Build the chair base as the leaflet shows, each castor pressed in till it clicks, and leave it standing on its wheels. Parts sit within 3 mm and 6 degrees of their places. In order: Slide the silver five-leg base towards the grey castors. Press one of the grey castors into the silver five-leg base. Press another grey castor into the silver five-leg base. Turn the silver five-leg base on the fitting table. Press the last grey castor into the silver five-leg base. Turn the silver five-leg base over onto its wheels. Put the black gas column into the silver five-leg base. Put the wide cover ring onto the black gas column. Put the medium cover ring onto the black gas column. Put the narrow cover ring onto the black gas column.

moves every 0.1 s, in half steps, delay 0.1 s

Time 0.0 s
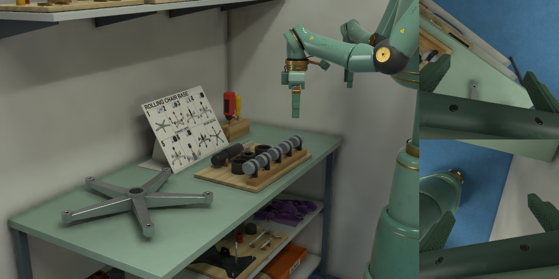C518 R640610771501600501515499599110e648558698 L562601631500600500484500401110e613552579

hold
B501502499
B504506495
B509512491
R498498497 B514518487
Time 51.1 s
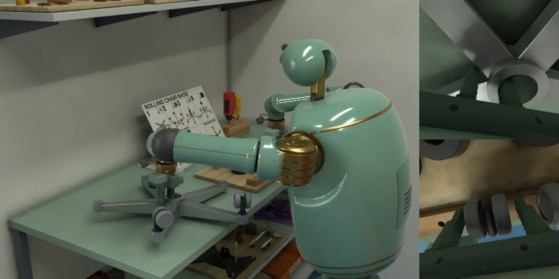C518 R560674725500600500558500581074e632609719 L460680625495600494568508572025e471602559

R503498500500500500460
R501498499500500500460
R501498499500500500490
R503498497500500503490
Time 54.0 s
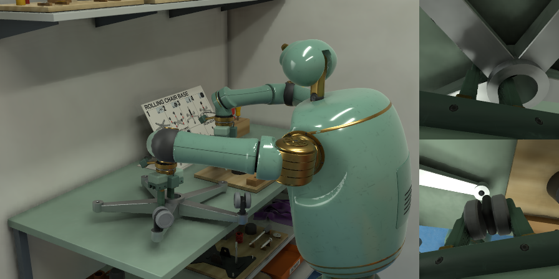C518 R507659680499600493525507597047e572606718 L460680625495600494568508572025e471602559

hold
hold
R503496500
R503498500
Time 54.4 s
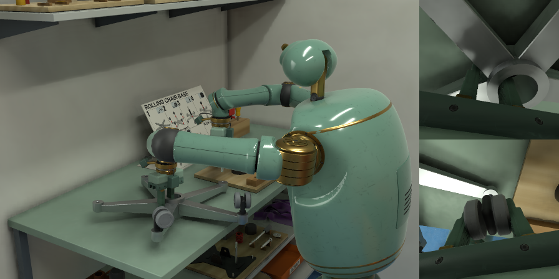C518 R505659678497600493523508597047e570607717 L460680625495600494569508572025e471602559

R504506498
R505518497
R504534496
R504542496
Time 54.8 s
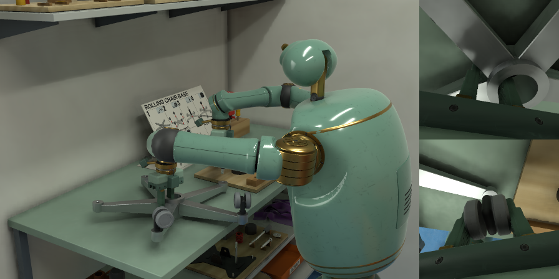C518 R505662678497600493523508597047e570608717 L460680625495600494568508572025e471602559

R504538496
R503528497
R501520496
R500516497
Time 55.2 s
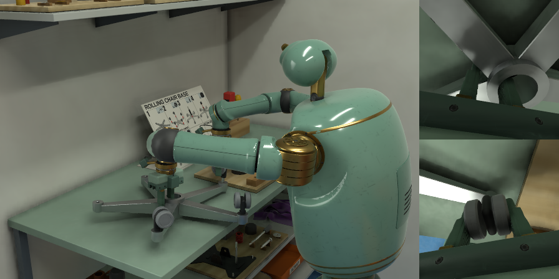C518 R505670677497600493523508597047e570613717 L460680625494600494568509572026e471602559

R499516499
R499516499
R500516497
R501516499
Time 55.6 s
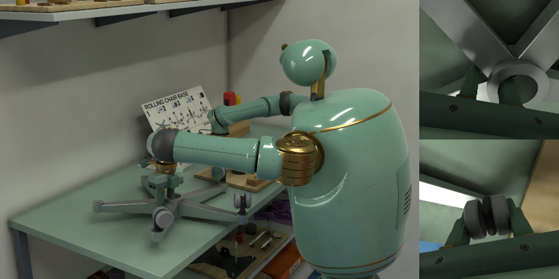C518 R504673677497600493523508597047e569615716 L460680625495600494568508572026e471602559

R504518498
R505520497 L504486501505500494500
R505524497
R507526498
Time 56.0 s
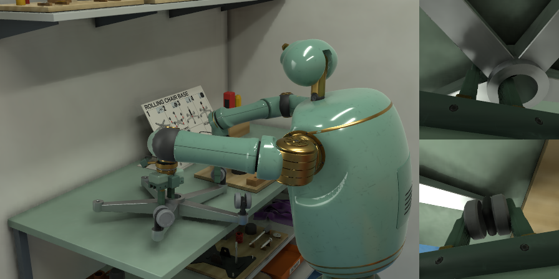C518 R504675676496600493523507597048e569617716 L460680625494600493568509573026e471602560

hold
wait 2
R506510500
R504498501500500497527
R503496500
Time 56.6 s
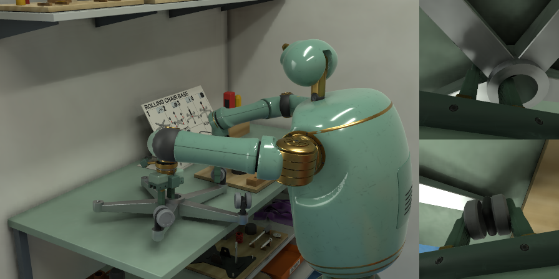C518 R504675676496600493523507597047e569617716 L460680625494600493568509573026e471602560

hold
hold
R503492500
R504478501
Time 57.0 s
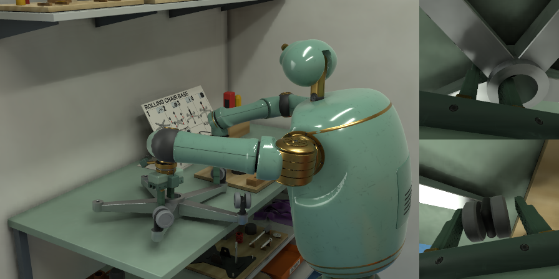C518 R504675677497600493523507597074e569617716 L460679625494600494568508572026e471602559

R506458502
R509430505
R515412510500502500500
R537428530501506499500 L503482500501502496500
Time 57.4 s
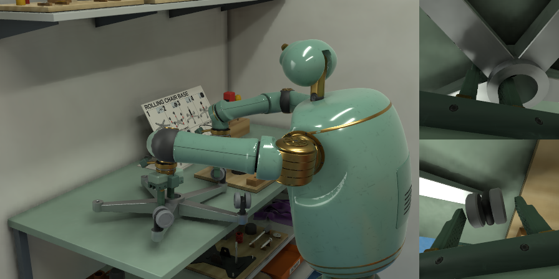C518 R505667678497600493523507597074e570612717 L460679625494600494568508572026e471602559

R560456553501508499500 L503476500501508496500
R573480568501510499500 L502474504502520494500
R579492573501512499500 L500478508502530494500
R579498573503512497500 L496482510501534496500
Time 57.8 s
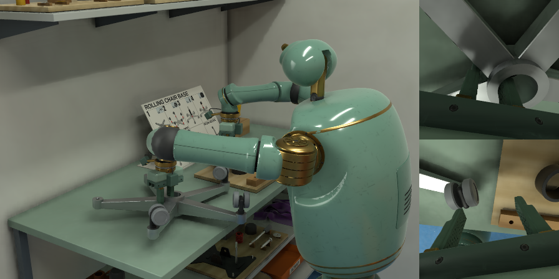C518 R515657688497600494529507596074e582605722 L459678625495600494574508567026e471601559

R581500575503512497500 L496486510500532497500
R581500575503512497500 L498488509500532494500
R581498575501514499500 L499488507500532494500
R579498573503514497500 L500488508500532494500
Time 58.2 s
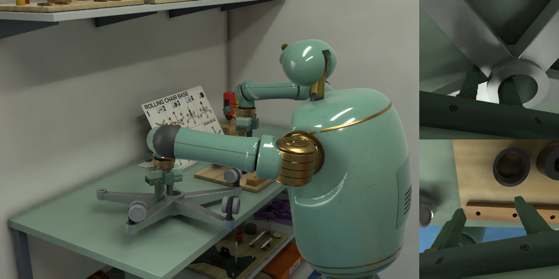C518 R531657703497600496537505593074e603606725 L458677627495600494590507544026e472601562

R579500573503512497500 L501488511498532496500
R579500573503512497500 L501488511498532496500
R581500575504512498500 L502488510498532496500
R581498572504512498500 L503488508497532495500
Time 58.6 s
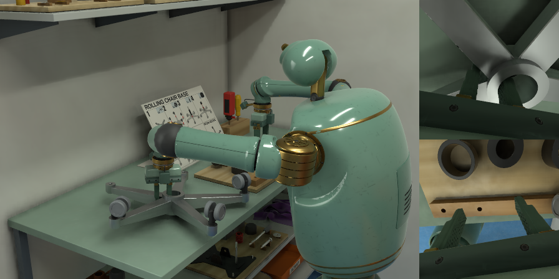C518 R547657719498600497546503589074e621607723 L457677630494600495598507519026e473601564

R578498572501514499500 L503488508497534495500
R578498572501514499500 L502488510497532495500
R575500569504512498500 L505488510497532495500
R561500554504508498500 L508488509496532496500
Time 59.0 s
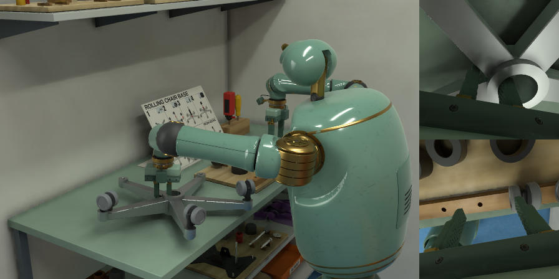C518 R564657735499600498554502584074e635607718 L457677632495600495599505491026e474601567

R542498537501506499500 L506490508497534497500
R522496517501504499500 L506492508496530496500
L506498505496526496500
R503498500 L506500502496514496500
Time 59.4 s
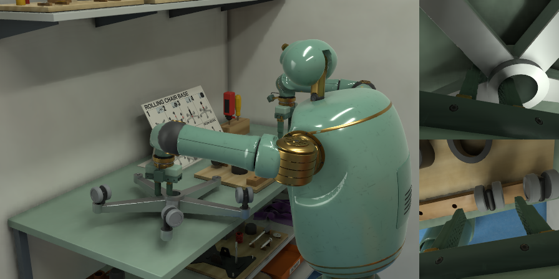C518 R573657744500600499558501581074e640607716 L457678635495600495594503465026e475601569

L503498500497504497500
hold
L505488497
hold
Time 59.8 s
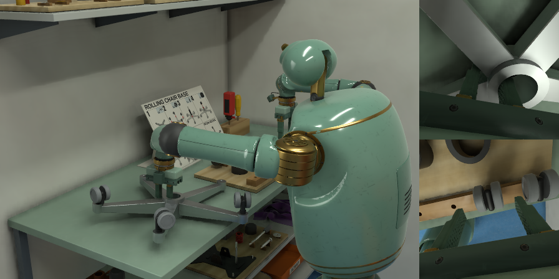C518 R573657744500600500558500581074e640607716 L458680635495600495591503459026e475602570

L504486496494502498500
L503486497
hold
R503500497 L504488498497500497500
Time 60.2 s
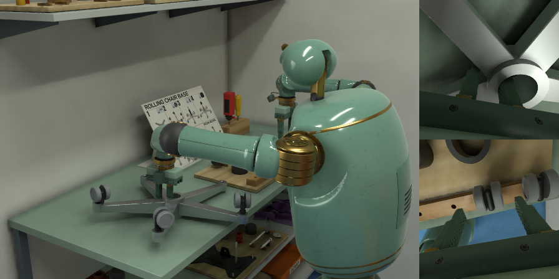C518 R573657744500600500558500581074e640607716 L458680635495600494591502458026e475602571

R503512497
R504526498 L504488496496502496500
R504542498
R505554497
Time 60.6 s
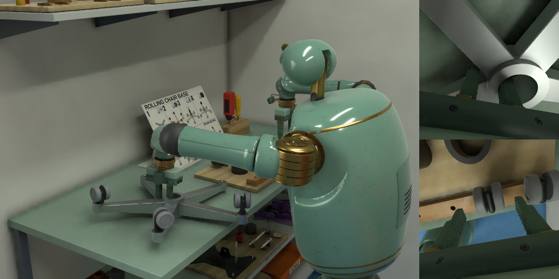C518 R573659744500600500558500581074e640607716 L458680635495600494591502458026e475602571

R504554496
R504548498
R504536498
R503520497
